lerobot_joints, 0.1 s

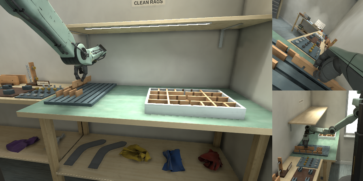R joints -61 46 53 48 -94 -83, 243 648 89, -17 10 -98, -85 50 19, 4, tips 19 44 148, 31 66 150, 7 67 150, -13 45 71. Torso joints 620. Base. Camera 255 -464 295, 35 89 -28, 93 -37 -2
{"j1.pos": -61.5, "j2.pos": 45.7, "j3.pos": 52.6, "j4.pos": 48.4, "j5.pos": -94.0, "j6.pos": -82.6, "grip.pos": 3, "thumb_x.pos": 19.2, "thumb_y.pos": 43.9, "thumb_z.pos": 148.4, "index_x.pos": 30.7, "index_y.pos": 66.3, "index_z.pos": 150.0, "middle_x.pos": 7.3, "middle_y.pos": 66.7, "middle_z.pos": 149.8, "ring_x.pos": -12.9, "ring_y.pos": 45.2, "ring_z.pos": 71.1, "t1.pos": 620.5, "forward.pos": 0.0, "left.pos": 0.0, "turn_left.pos": 0.0}

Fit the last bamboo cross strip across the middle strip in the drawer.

{"j1.pos": -60.8, "j2.pos": 44.4, "j3.pos": 57.7, "j4.pos": 48.5, "j5.pos": -95.7, "j6.pos": -79.0, "grip.pos": 0, "thumb_x.pos": 21.6, "thumb_y.pos": 63.4, "thumb_z.pos": 141.0, "index_x.pos": 28.7, "index_y.pos": 56.4, "index_z.pos": 146.1, "middle_x.pos": 7.3, "middle_y.pos": 58.0, "middle_z.pos": 145.3, "ring_x.pos": -12.9, "ring_y.pos": 45.1, "ring_z.pos": 71.1, "t1.pos": 620.4, "forward.pos": 0.0, "left.pos": 0.0, "turn_left.pos": 0.0}
